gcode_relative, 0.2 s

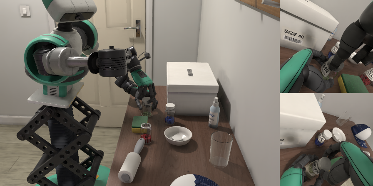R 421 -69 89, 1 0 -100, 71 -70 0, 31, tips 15 26 124, 25 72 125, 7 73 125, -10 40 59, -21 40 53. L 421 -67 42, 16 -89 -42, -98 -18 0, 40, tips 15 -21 124, 24 -76 125, 6 -76 125, -10 -41 58, -21 -41 52. Camera 487 -1212 639, -8 91 -41, 100 8 -1

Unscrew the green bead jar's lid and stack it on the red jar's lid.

T1 G91 G1 X0.0 Y0.0 Z0.0 A0.0 B0.0 C0.0 S16.2
T1 M100 (ring) 0.1 0.9 -1.2
T2 G91 G1 X0.0 Y0.0 Z0.0 A0.0 B0.0 C0.0 S24.9
